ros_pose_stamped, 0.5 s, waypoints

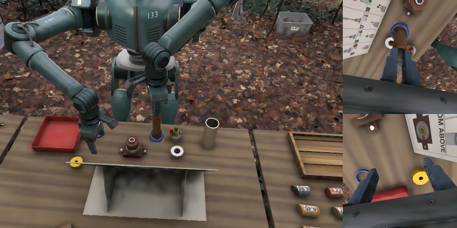R 494 -111 875, 0 1 -100, 100 -8 0, 76. L 460 103 1027, 0 0 -100, -96 -29 0, 9. Base. Camera 1048 154 1633, -69 0 -73, -4 100 4
right_pose: {position: {x: 0.4938, y: -0.1108, z: 0.8747}, orientation: {x: -0.733, y: -0.680, z: -0.003, w: 0.001}}
right_gripper: {position: 0.0763}
left_pose: {position: {x: 0.4600, y: 0.1025, z: 1.0270}, orientation: {x: 0.803, y: -0.596, z: -0.001, w: 0.001}}
left_gripper: {position: 0.0094}
base: {forward: 0.0000, left: 0.0000, turn_left: 0.000}

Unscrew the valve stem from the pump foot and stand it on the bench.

right_pose: {position: {x: 0.4518, y: 0.0017, z: 0.8755}, orientation: {x: -0.734, y: -0.680, z: -0.004, w: 0.002}}
left_pose: {position: {x: 0.4705, y: 0.2615, z: 0.9932}, orientation: {x: 0.803, y: -0.596, z: -0.005, w: 0.002}}
left_gripper: {position: 0.0003}
base: {forward: -0.0001, left: -0.0001, turn_left: 0.000}
